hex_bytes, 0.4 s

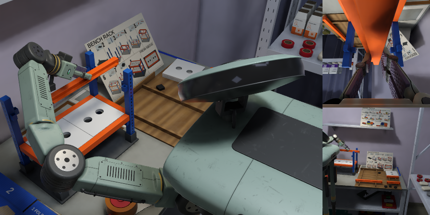R -258 700 1040, 46 64 61, -80 -1 60, 22. Base. Camera 1043, 1 63 78, 100 -2 0

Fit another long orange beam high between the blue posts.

800800800800800800E55845A6A800
